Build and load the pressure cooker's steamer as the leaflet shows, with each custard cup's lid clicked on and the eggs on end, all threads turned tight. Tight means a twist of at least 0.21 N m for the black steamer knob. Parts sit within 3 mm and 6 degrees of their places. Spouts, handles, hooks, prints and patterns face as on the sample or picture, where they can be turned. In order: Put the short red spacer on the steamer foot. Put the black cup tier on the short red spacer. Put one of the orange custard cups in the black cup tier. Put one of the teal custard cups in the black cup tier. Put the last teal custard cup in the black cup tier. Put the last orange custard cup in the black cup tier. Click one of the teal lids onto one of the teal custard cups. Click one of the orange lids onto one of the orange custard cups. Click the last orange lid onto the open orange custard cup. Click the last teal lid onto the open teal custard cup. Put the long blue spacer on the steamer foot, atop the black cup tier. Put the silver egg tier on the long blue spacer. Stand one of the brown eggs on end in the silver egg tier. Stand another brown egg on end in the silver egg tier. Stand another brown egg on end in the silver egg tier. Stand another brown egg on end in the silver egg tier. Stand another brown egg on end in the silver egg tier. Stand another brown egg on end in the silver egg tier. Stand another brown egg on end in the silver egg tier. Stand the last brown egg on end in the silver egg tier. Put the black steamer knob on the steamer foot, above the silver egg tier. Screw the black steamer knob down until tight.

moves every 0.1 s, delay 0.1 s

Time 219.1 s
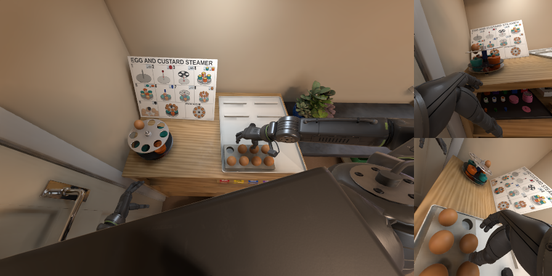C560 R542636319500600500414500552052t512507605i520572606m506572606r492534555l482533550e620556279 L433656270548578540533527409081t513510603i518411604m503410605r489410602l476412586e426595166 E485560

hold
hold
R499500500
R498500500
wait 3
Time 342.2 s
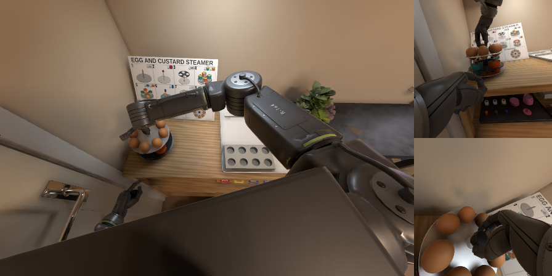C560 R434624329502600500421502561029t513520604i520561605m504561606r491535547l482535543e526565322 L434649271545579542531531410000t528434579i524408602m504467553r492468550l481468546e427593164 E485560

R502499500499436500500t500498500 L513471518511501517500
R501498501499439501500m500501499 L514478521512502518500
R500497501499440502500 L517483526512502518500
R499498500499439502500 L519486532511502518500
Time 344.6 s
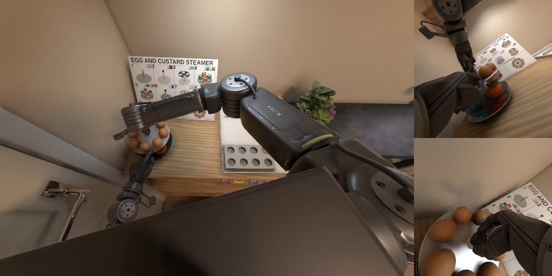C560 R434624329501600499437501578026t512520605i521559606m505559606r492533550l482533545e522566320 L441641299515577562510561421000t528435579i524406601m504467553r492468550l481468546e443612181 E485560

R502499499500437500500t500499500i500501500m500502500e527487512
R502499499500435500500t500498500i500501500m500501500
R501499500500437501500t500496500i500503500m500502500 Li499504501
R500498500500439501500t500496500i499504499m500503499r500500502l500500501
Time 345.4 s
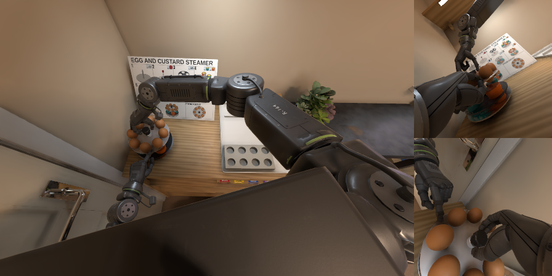C560 R434624330502600501413502451036t512516604i520564605m505564605r492534554l482533547e520568319 L441641299515577562510561421000t528435579i524407602m504467553r492468550l481468546e443613181 E485560

R500499497499454502500i500495500m500495500e447492473
R501499497500471501500t500505500i500495500m500495500
R501498499501496500500t500499500i500495500m500495500
R502499500501521499500i500495500m500495500
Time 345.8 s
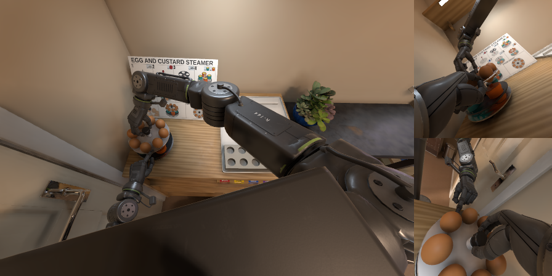C560 R434624330500600500438500421028t513517605i520558605m505558605r492533555l482533549e508567313 L441641299515577562510561421000t528435579i525407602m504467553r492468550l481468546e443613181 E485560

R502499501502543499500i500495500m500495500e551497528 Li499505502
R503499500501557500500t500504499i500499499m500499499
R503499499501559501500t501513497i499494498m500495497r500500499l501500499
R503499499500557502500t502521495i498490497m499490496r500500497l501500498e528466515
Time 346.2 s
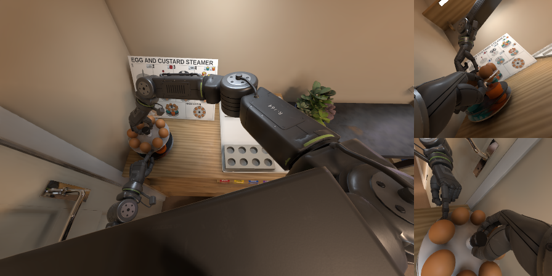C560 R434623330502600501405503468026t512519604i521557605m505559606r492533555l482533549e524563322 L441641299515577562510561421000t528435579i524407602m504467553r492468550l481468546e443613181 E485560

R502499498500554502500t502523493i498487496m499486494e513469509
R502499498500554502500l501500498e508489504
R502499498500555502500r500500498l500500498e502512499 Li499505501
R502498499501560502500t505520494m500485495r500500498 Li499505501
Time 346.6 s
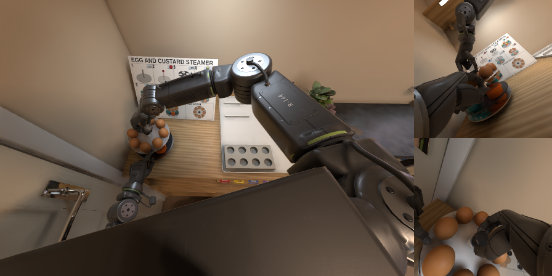C560 R434624329502600499408503540024t510522604i521557605m505559605r492533552l483533546e528559323 L441641299515577562510561421000t528435579i524407602m504467553r492468550l481468546e443613181 E485560

R502498500502563502500i497487496r500500498l500500498
R501498500503559502500 Li499505501
R501498499502549501500r500500498l500501498e474520486
R501498499502531501500 Li499506502
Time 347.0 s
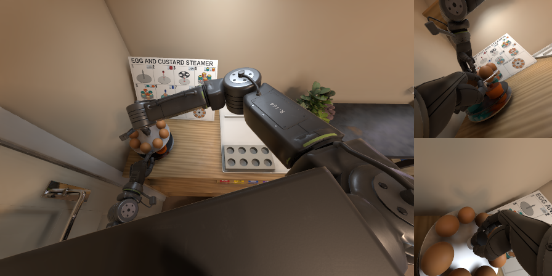C560 R434624329501600499452501588024t511521604i520557605m505558606r492533550l482533544e521565320 L441641299515577562510561421000t528435579i524408601m504467553r492468550l481468546e443612181 E485560

hold
Rm500486494r500501499l500501499
hold
Li499507502
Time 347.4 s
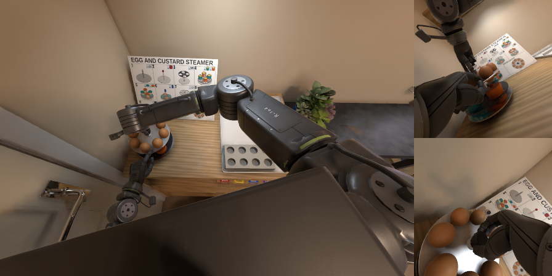C560 R434624329500600500459500591024t512521604i520557605m505558606r492534548l482534543e518567318 L441641299515577562510561421000t528435579i524408601m504467553r492468550l481468546e443612181 E485560

R501498499500500500500t504521493r499501499l500501499
Li499506503
hold
hold
Rr500501499
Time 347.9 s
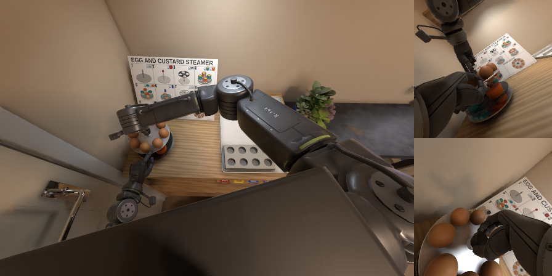C560 R434624329500600500459501591024t512520604i520556605m505558606r491535547l482535542e518567318 L441641299515577562510561422000t528435579i524408602m504467553r492468550l481468546e443612181 E485560

Li499505502
hold
Li499504501
hold
R501498499500491500500t502512497i499493498m500492497
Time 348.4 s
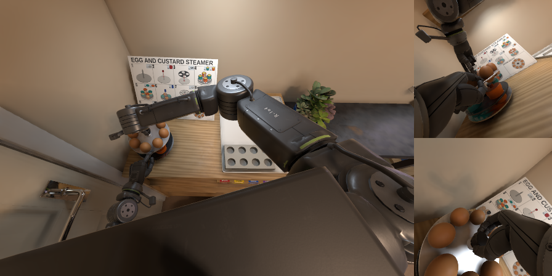C560 R434624329500600500458501591024t512520604i520556605m505558606r491536547l482535542e518567318 L441641299515577562510561422000t528435579i525407602m504467553r492468550l481468546e443612181 E485560

R502498499500470500500t500501500i500499500m500499500 Li499506502
R503499499500450500500t500499500i500501500m500501500
R504499499500437500500t500499500i500501500m500502500e532487514 Li498506502
R504500499499434500500t499498500i500501500m500502500
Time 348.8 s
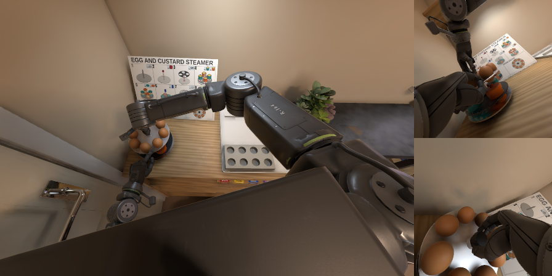C560 R434624329502600500421501561029t512519604i521560606m505560606r491536547l482535542e526565322 L441641299515577562510561422000t528435579i525408602m504467553r492468550l481468546e443612181 E485560

R502499500499436501500t499497500i500501500m500502500
R501499500499439501500t499496500i500502500m500503500
R500498501499440501500t500497500i499502499m500503499
R500498501499439501500m500501499
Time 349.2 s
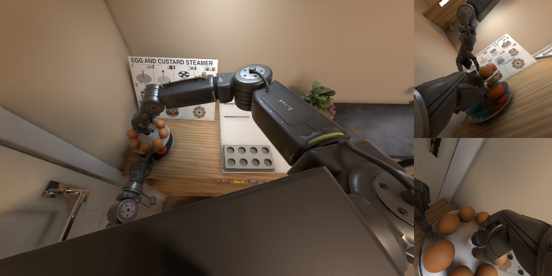C560 R435624330503600501400503491035t512515604i520562605m505564606r491536547l482535542e528564323 L441641299515577562509561422000t528435579i524408602m504467553r492468550l481468546e442612181 E485560

R500499500499439501500i500500499r500500501l500500501
R500499498498441502500t501503500i500498500m500498500r500498509l501498508
R500499497498451502500t501505500i500501500m500495500e447496475
R500499497499464501500i500502501
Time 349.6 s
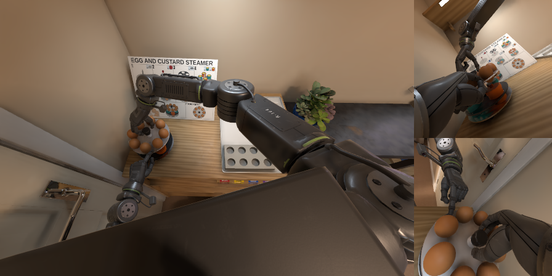C560 R434624330501600500429500430033t512517604i520562605m505562605r492534554l482533548e513568315 L441641299515577562510561422000t528435579i524408602m504467553r492468550l481468546e443612181 E485560

R500499499501489500500t500504500m500495500e484491493
R501499500501513500500t500499500m500495500
R502500500501538500500m501495500
R503500500501554500500t500505499i500497499m500499499 Li499505501
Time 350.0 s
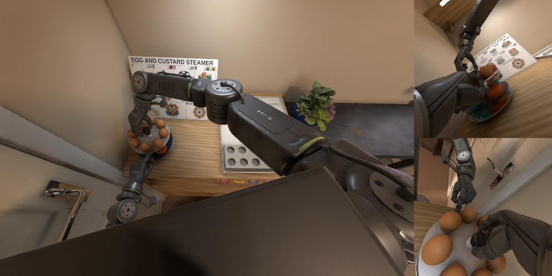C560 R434624330501600501421501439032t513517604i520565606m506558606r492534556l482533550e515566317 L441641299515577562510561422000t528435579i524408602m504467553r492468550l481468546e443613181 E485560

R503499500501560501500t501514497i499493498m500494497r500500498l500500498
R503498499500559502500t502522494i499489498m499489495
R502498497500556502500t503521493i499490498m500487495r500500497l500500498e517471511 Li499506502
R501498496500554502500i499490498m499486495l501500498e510490505 Li499505502e501501501
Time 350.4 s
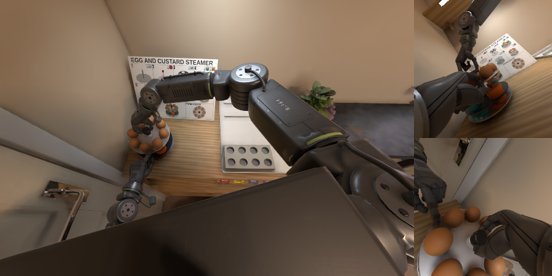C560 R435623330502600500400502505024t511523604i520560605m506559605r492534553l482533548e528559323 L441641299515577562510561421000t528435579i524407601m504467553r492468550l481468546e443612181 E485560

R501498497500555502500t504520494r500500498e504506500 Li500505502
R500498498501560502500r500500498l500500498 Li499507503
R500497499501564502500t505520494r500500498l500500498
R500497499502560502500 Li499506502
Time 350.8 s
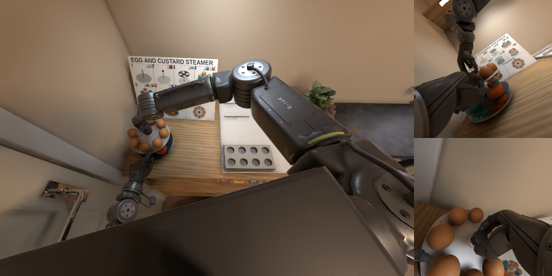C560 R435624329502600498428502569024t511523604i520560605m504559605r492534551l482533546e526562322 L441641299515577562510561422000t528435579i524408602m504467553r492468550l481468546e442612181 E485560

R499497499502551502500t505520493r500500498l500500498e473521485
R500497499502534501500
hold
Rt505521493r500501498l500501499
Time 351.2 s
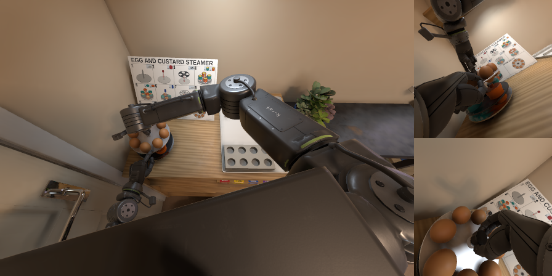C560 R435624329500600499458501591024t511522604i520560605m504558605r492533549l482533544e520567319 L441641299515577562510561422000t528435579i524408602m504467553r492468550l481468546e442612181 E485560

R500497499501502500500
hold
hold
hold
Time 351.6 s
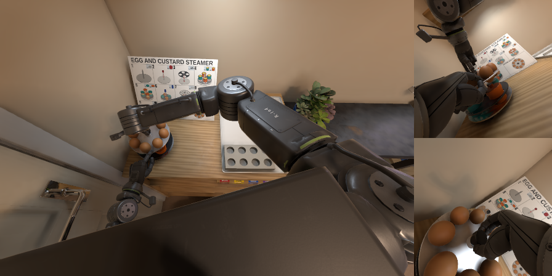C560 R434624329501600500459500591024t512522604i520560605m504558605r492534548l482534543e519568318 L441641299515577562510561422000t528435579i524408602m504467553r492468550l481468546e442612181 E485560

R501498499
hold
hold
hold
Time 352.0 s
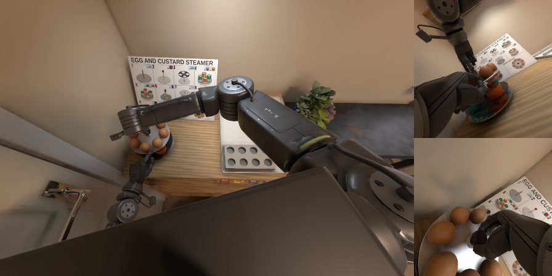C560 R435624329501600500459500591024t512522604i520560605m504558605r492534548l482534543e519568318 L441641299515577562510561422000t528435579i524408602m504467553r492468550l481468546e442612181 E485560

Li499506503
hold
hold
Li499505502
